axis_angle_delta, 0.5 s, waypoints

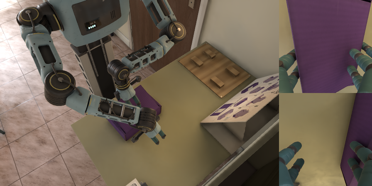R 521 -51 52, -10 20 -97, -99 -10 8, 89, tips 19 -52 131, 19 53 131, -19 53 131, -19 -52 131. L 368 -62 92, 16 1 -99, 98 7 17, 88, tips 19 52 131, 19 -52 131, -19 -52 131, -19 52 131. Base. Camera 819 -288 938, -47 30 -83, 59 80 -5

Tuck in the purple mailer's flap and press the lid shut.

right position: 0.0 -0.1 0.0; rotation: 0.28 -0.51 -0.82 0.3; gripper: 9.2; thumb: 0.0 0.0 0.0; index: 0.0 0.3 -0.1; middle: 0.0 -0.1 0.0; ring: 0.0 0.0 0.0
left position: -0.8 -0.1 -0.4; rotation: -0.10 0.99 0.00 4.6; gripper: 8.5; thumb: 0.0 0.0 0.0; index: 0.0 0.5 0.0; middle: 0.0 0.0 0.1; ring: 0.0 0.0 0.0
base: 0.0 0.0 0.0
